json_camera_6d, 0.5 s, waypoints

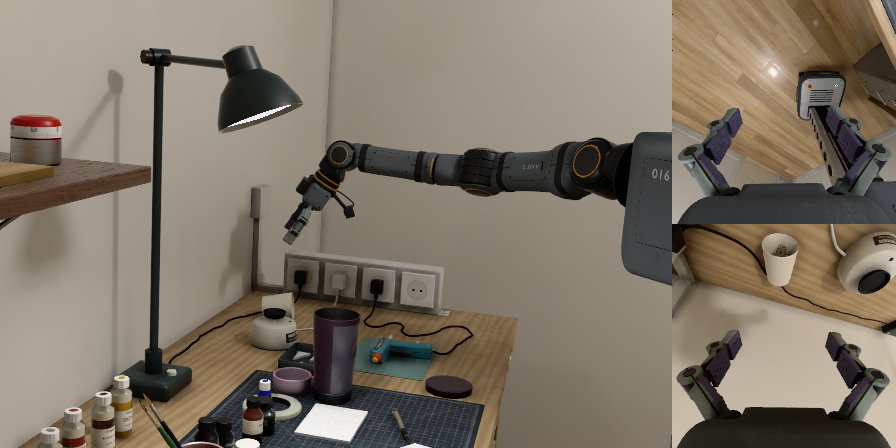R -113 28 2006, -57 80 18, 3 24 -97, 106. L 481 124 985, -6 98 19, -50 -19 85, 106. Camera 612, 6 -98 -19
{"right": {"position": [-0.113, 0.028, 2.006], "rotation": [0.818, 0.552, 0.159, 0.026, 0.241, -0.970], "gripper": 0.106}, "left": {"position": [0.481, 0.124, 0.985], "rotation": [-0.867, 0.044, -0.497, -0.496, -0.189, 0.848], "gripper": 0.106}}

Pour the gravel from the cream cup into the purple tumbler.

{"right": {"position": [-0.108, 0.050, 2.029], "rotation": [0.820, 0.550, 0.155, 0.001, 0.271, -0.963], "gripper": 0.106}, "left": {"position": [0.481, 0.124, 0.985], "rotation": [-0.867, 0.044, -0.497, -0.496, -0.189, 0.848], "gripper": 0.106}}
